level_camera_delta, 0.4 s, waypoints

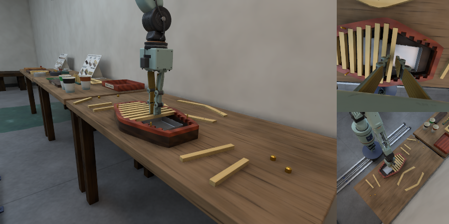R -48 222 784, 0 100 0, 61 0 -79, 20. Camera 307, 1 29 96, 100 -4 0

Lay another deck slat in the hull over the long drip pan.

R599486384500510501506
